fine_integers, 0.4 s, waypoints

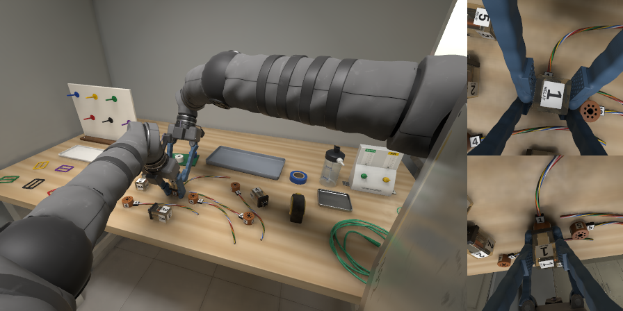R 637 -228 886, -21 48 -85, -92 -40 0, 34. L 631 -210 838, 16 -37 -91, -92 -40 0, 30. Camera 127 107 1292, 56 -67 -49, -76 -65 2
63701,-22787,88581,-23108,15100,6549,3351,63086,-21041,83827,23990,-15772,5125,3028

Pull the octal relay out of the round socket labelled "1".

63686,-22881,90003,-23092,15133,6614,2404,63037,-21100,82982,24025,-15697,5059,16
